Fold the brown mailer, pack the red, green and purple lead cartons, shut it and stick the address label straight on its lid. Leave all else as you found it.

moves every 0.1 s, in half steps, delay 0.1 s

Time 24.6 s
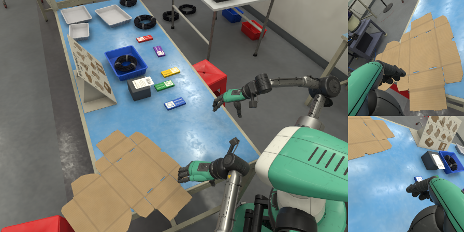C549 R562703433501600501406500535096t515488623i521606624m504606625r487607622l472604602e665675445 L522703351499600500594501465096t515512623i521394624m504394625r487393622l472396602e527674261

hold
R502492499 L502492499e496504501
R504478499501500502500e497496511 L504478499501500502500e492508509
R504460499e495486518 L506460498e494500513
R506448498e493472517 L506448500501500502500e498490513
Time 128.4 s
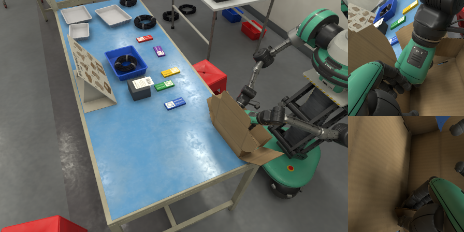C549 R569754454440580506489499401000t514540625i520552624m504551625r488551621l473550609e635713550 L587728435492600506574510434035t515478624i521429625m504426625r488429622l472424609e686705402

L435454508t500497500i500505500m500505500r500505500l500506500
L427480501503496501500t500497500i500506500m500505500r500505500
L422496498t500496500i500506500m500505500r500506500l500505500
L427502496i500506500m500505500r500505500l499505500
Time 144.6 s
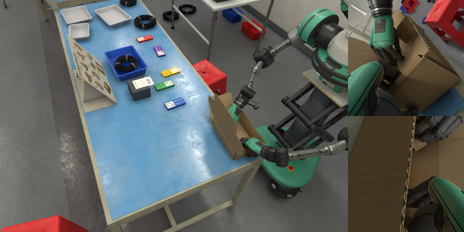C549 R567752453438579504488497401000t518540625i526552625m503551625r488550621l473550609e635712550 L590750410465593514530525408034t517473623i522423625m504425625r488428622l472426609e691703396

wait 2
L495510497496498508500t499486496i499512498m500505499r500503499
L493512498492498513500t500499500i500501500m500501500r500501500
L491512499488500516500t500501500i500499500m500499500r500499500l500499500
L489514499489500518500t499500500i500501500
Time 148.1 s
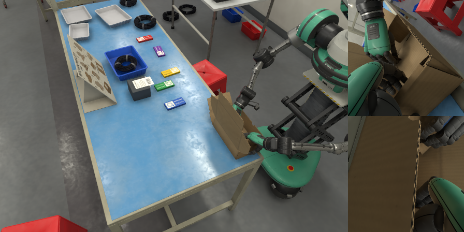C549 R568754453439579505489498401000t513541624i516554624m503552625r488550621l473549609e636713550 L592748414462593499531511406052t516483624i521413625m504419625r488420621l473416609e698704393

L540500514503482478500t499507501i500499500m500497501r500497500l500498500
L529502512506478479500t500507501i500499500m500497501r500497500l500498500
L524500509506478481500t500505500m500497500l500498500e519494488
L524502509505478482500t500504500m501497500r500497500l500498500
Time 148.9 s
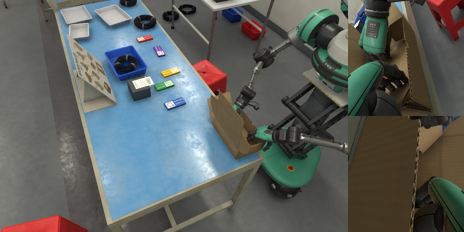C549 R568754453439579505489498401000t514541624i517554625m503552625r488550621l473550609e636713550 L608747420490600497561504421067t515493625i521411626m504410626r488412622l472411609e707703387

L502502514491476497500t501493500i500501500r500501500
L502504514489478499500t500493500i500501500m500503500l500503500
L499504511490482501500t500494500i500503500m500504500r500501500l500503500
L497504509490488503500i500503500
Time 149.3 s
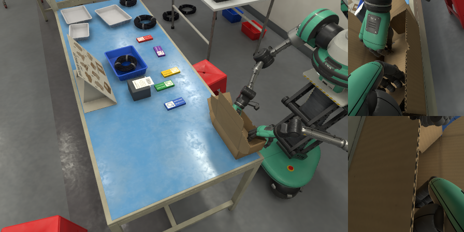C549 R568754453439579505489498401000t514541624i517554625m503552625r488550621l473550609e636713550 L609747422492599488574498433060t515488625i521413626m504412626r488413622l473414609e709703387

L494504508492490502500t501493499i500504500m500504499l500502500
L495504510492490502500t500491499i500504500m500505499r500501500l500502500
L495504510492490502500t501489499i500504500r500501500
L494504513493492504500t502486499i500504500m499504500r500502500l500502500
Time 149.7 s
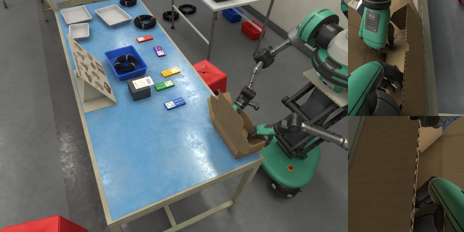C549 R568754453439579505489498401000t514541624i517554625m503552625r488550621l473549609e636713550 L609748423492598481579495439056t514488624i521418626m505415625r488414622l473417609e709704388

Lt503484498i500504499m499504500
Lt504483498r500502500
Lt504481498i500502500r500502500
Lt504480497i500502500r500502500
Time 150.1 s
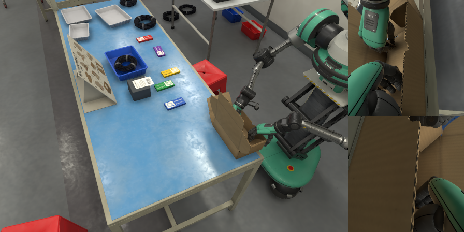C549 R568754453439579505489498401000t514541624i517554625m503552625r488550621l473550609e635713550 L609748424491597478581495442053t514488624i521423625m504417625r488416622l473419609e710705388

L494502506r500502500
R503528501 L498502507500500500500t504480497i500502500m500503500r500503500
R504532501 L501502510t502487499i500501500m500502500r500502500
L506502511500502500500t501496500i500499500m500501500r500501500
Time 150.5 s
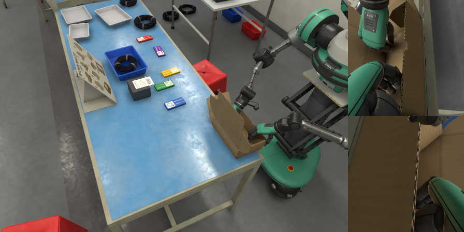C549 R568754453439579505489498401000t513541624i517553624m503552625r488550621l473550609e635713550 L610748424491597478581495442049t514485624i521425625m504418625r488418622l473419609e710705388

R503534501 L506502511t500501500i500499500r500499500l500501500
L501504508497500499500r500499500
L496504506497496499500t501495500i500501500r500503500
L493504504497494499500t501491499i500503500m500502500r500508500l499505500
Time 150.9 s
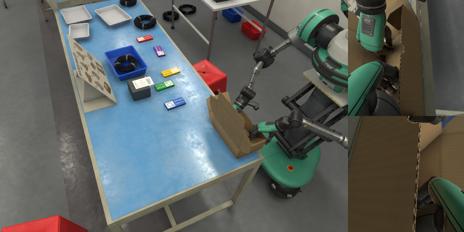C549 R568754453439579505489497401000t513541624i517553624m503552625r488550621l473550609e636713550 L611748426490597477581494442050t514486624i521424625m504418625r488418622l473420609e710705388

L493504504495494497500
L489506499492498496500t500493499i500503500m500502500r500501500l500502500
L483508493492502494500t500495500i500503500m500502500r500501500l500501500
L485510492486498490500t499495500m500502500r500501500
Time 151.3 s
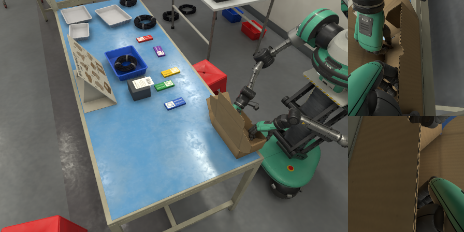C549 R568754453438579505489497401000t513541624i517553624m503552625r488550621l473550609e636713550 L610748427492596473582491444041t516480624i521427625m504420625r488423622l472423609e708706390

L488512495481492485500t499494500i500502500m500502500r500501500l500502500
L492512496477488482500t499494499i500503500m500503500r500501500l500504500
L492512496477488480500t498494499r500501500l500504500
L494512494475488481500t498494499i500503500m500503500l500504500
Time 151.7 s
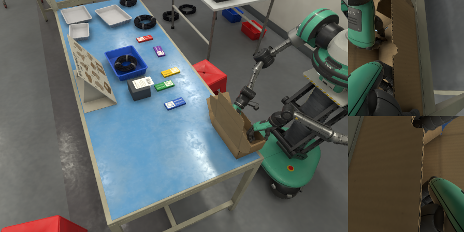C549 R568754453438579505489497401000t513541624i517553624m503552625r488550621l473550609e636713550 L609749426504591460584475451035t517477624i521431625m504423625r488424622l472426609e701706393

L494512494475488481500l500503500
L494514496473488481500t499495499i500502499m500502499
L494512496475488483500t499494499i500503500m500503500l500502500
L494508496484494488500t499493499i500503500r500501500
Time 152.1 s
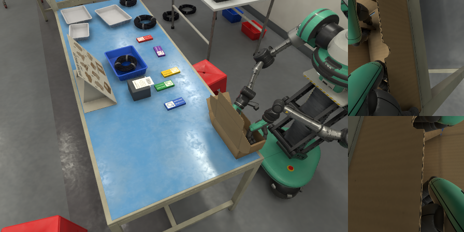C549 R568754453438579505489497401000t513541624i517553624m503552625r488550621l473550609e636713550 L609751425518583447583459463030t517474624i521433625m504426625r488424622l473430609e692706398

L496506495494498496500t499492499i500503500m500502500
L497504497t499490498i500504499m500503499r500502500l500502500
Lt499489497i500504499m500504499l500503500
Lt498492499i500502500m500503500
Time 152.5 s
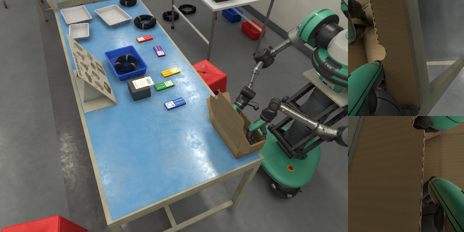C549 R568754453438579505489497401000t513541624i517553624m503552625r488550621l473550609e636713550 L610751425523578441582452469023t518471624i521438624m504429624r488424622l473432609e689705401

Lt498496499i500499500m500501500
L495504497499500498500t498497499
L497504497498498492500t498499499i500497500r500502500l500499500
L497504497495494485500t498501500i500496501m500501500r500505500l500498500
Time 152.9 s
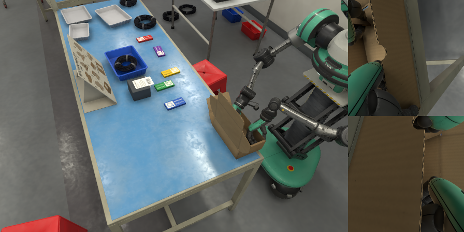C549 R568754453438579505489497401000t513541624i517553624m503552625r488550621l473550609e636713550 L610751425524577441582451470022t518471624i521438624m504430624r488425622l473434610e688705401

L499504496493492479500t497503501i500495501m500502501r500506500l500496500
L499504496493494479500i500498501m500498501r500502500l500499500
L503502495498498488500i500498500l500499500
L504500494504502499500t499503500i500497500m500498500l500497500
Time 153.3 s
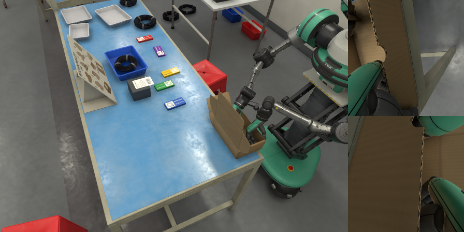C549 R568754453439579505489497401000t513541624i517553624m503552625r488550621l473550609e636713550 L611751424537570439576440476027t516474624i521433625m504430625r488428622l473431610e683704405

L506498494506506504500t499506500i500493500m500497500r500498500l500493500
L504498494506506506500t500503500i500497500m501500500r500502499l500496500
L502500493507506508500t500507500i500493500m500495500r500497499l500493500
L499502490508508512500t500503500i500498500m500498500r500500499l500498500
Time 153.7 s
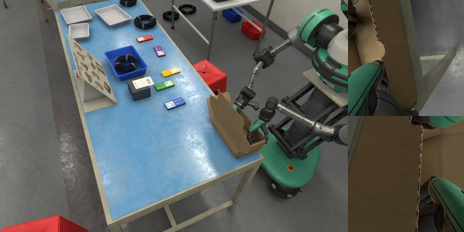C549 R568754453439579505489497401000t513541624i517553624m503552625r488550621l473550609e636713550 L612750424532574441577444471035t515478624i521428625m504428625r488426622l473426610e686704403

L498502488509508514500t500507500i500493500m500493500r500494500l500493500
L498504486509508516500t500502500i500498500m500498500r499498500l500498500e532498471
L498504486509508516500t500507500i500493500m500494500r499492500l500494500
L498504488507508517500t500502500i500497500m500499500r499497500l500499499
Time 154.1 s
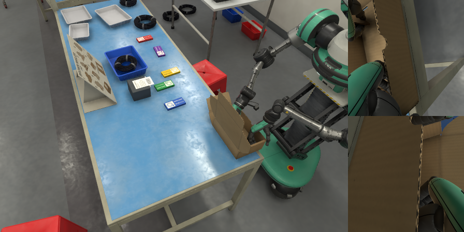C549 R568754453439579505489497401000t513541624i517553624m503552625r488550621l473550609e636713550 L612750422519580443581454463046t515483624i521423625m504422625r488421621l473420610e692705398

L498504488507506515500t500507500i500491500m500494500r500492500l500494499
L498504488509508514500t500501500i500495501m500499500r500498500l500498500
L496504489514514504500t500502500i500495500m500498500r500498500l500498500
L494502489515520495500t500497500i500501500r500503500l500503500
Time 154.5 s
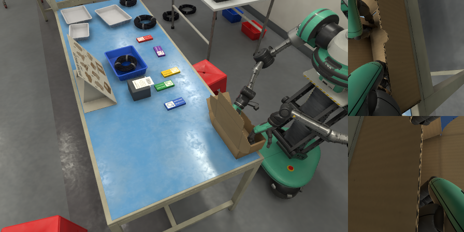C549 R568754453439579505489497401000t513541624i517553624m503552625r488550621l473550609e636713550 L612750420507585448582465455056t515488625i521417626m504417625r487414621l473415609e699705393

L490502489518524490500t501494500i500503500m500502500r500508500l500506500
L490502489518526490500t501492499i500505500
L492502488518526490500t500493500i500504500m500503500r500501500
L492502488518524490500t500494499i500504499m500503499r500501500l500503500
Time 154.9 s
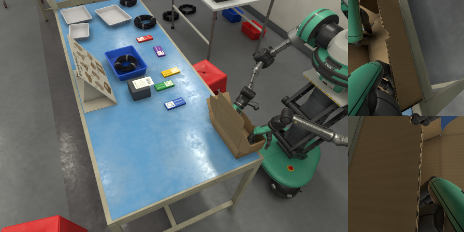C549 R568754453439579505489497401000t513541624i517553624m503552625r488550621l473550609e636713550 L610750419504590457571467437047t516482624i521420625m504419626r487420621l473421609e700703390

L492502488518524490500t500495500i500504500m500504500r500501500
L488502489518524490500i500504500m500504500r500501500l500504500
L476502485514526491500t500497500i500503500m500504500r500501500
L460502479510528491500t500497499i500504499m500504499l500504500
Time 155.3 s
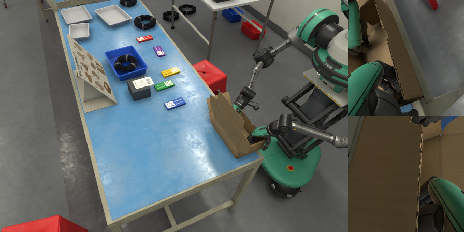C549 R568754453438579505489497401000t513541624i517553624m503552625r488550621l473550609e636713550 L609750418504595468556472422038t516476624i521425625m504422625r487420621l473424609e698701390

L451500478508530491500t500496499m500504499l500503500
L451502478509528495500i500503500r500501500l500503500
L458502482513518508500m500502500
L468504485518508522500i500503500
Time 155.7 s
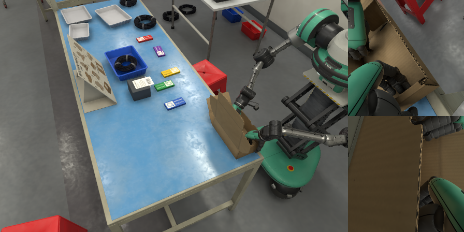C549 R568754453439579505489497401000t513541624i517553624m503552625r488550621l473550609e636713550 L600750414502597474537476411031t516473623i521427625m504426625r487421621l473428609e688698394

L474506485519504527500t500499500i500503500m500502500r500501500l499501500
L474508485520502529500i500503500l499502500
L472508486522500529500t500498500i500503500
L472508486522500529500m500501500l500502500
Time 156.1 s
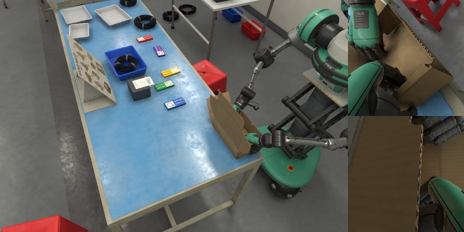C549 R568754453438579505489497401000t513541624i517553624m503552625r488550621l473550609e636713550 L594751412482598488538496407028t516472623i521429625m504428625r487422621l472430609e691700394

L481506487519502521500t500497500i500503499m500502500r500501500
L491504490516504512500t500496499i500504499
L495504491515506508500t500494499m500502500l500501500
L496504493515506506500t500493499i500505500m500502500r500501500
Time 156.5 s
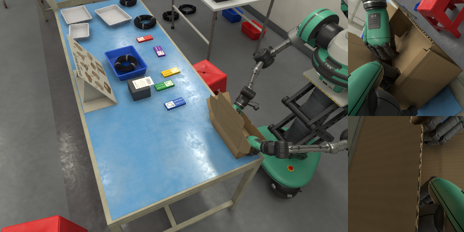C549 R568754453438579505489497401000t513541624i517553624m503552625r488550621l473550609e636713550 L591751411469595502535514407026t516471623i521430625m504430624r487423621l472431609e693703395

L496504493515504506500t499493499l500501500
L496502493515504506500t499493498i500507499m500503500r500502500l500502500
Lt499491497i500508498m500503499l500503500
L495504497504502501500t499490497i500508498m500504499r500502500
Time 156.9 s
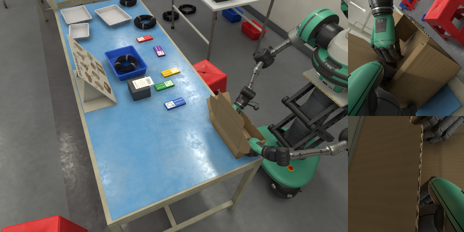C549 R568754453438579505489497401000t513541624i517553624m503552625r488550621l473550609e636713550 L591751410465593512532523408020t517467623i521432625m505432625r487424621l472432609e693704396

Lt499490497r500502500l500502500
Lt500489497i499506499m500502500r500502500
Lt500488496m500502500r500502500l500501500
Lt500487496i499506499m500502500r500502500l500501500
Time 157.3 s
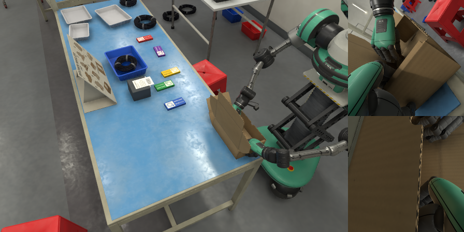C549 R568754453438579505489497401000t513541624i517553624m503552625r488550621l473550609e636713550 L591751410465593514531525408013t517465622i521437624m505436624r487426621l472435609e692704396

Lt500485495i500507498m500503500r500503500l500502500
Lt500484495i500507498
L493500504t500483494i500507498m500503500r500503500l500502500
Lt500482493i500507498m500503499r500503499l500502500
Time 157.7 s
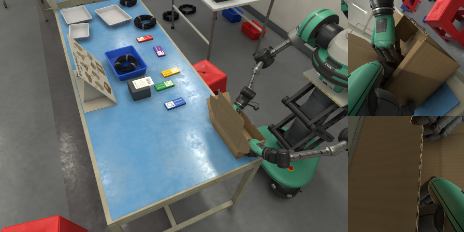C549 R568754453438579505489497401000t513541624i517553624m503552625r488550621l473550609e636713550 L591751409465593513531525408007t517462622i521441624m505439624r487429621l472437609e692704396

Lt501481492i500507498m500504499r500503499l500502500
Lt501479492i500507498r500503500l500502500
L494500506500500500500t501478491i499508497l500502500
L492502509492498507500t501477490m500503499r500502500
L491504511482494514500t501476489i499509497r500503500l501502499
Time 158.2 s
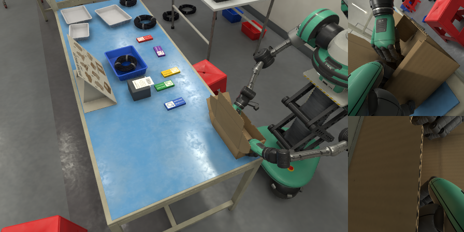C549 R568754453438579505489497401000t513541624i517553624m503552625r488550621l473550609e636713550 L591751409465593513531525408005t516461623i521442624m505441624r487433621l472438609e693704396

L492504513476492518500m500504498l501503499
L492506515475492519500t501475487i500510496r500503500
L490508516475492519500t502473487m500504498r500503499l500501500e534510489
L490510516475492521500t502472486m500504498r500503499
